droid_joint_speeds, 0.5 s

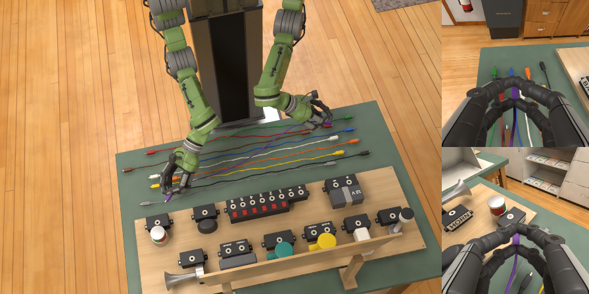R joints -7 -26 54 81 110 91 -61, 547 -308 108, 53 -60 -60, -77 -64 -3, 0, tips 18 -2 146, 18 6 147, -18 8 147, -18 -7 147. L joints -27 -45 86 58 73 141 -49, 401 240 107, 12 77 -63, 99 -14 2, 0, tips 18 3 146, 18 -5 147, -18 -8 146, -18 7 146. Torso joints 692. Base. Camera 1219 -164 1496, -49 3 -87, 19 98 -8

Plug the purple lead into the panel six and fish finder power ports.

[0.14, 0.47, 0.17, -0.23, -0.12, 0.73, -0.08, 1.00, 0.000, 0.000, 0.000, 0.000, 0.000, 0.000, 0.000, 0.000, 0.000, 0.000, 0.000, 0.000, 0.17, 0.84, 0.05, -0.49, -0.19, 0.53, -0.25, 1.00, 0.000, 0.000, 0.000, 0.000, 0.000, 0.000, 0.000, 0.000, 0.000, 0.000, 0.000, 0.000, 0.006, 0.000, 0.000, 0.000]
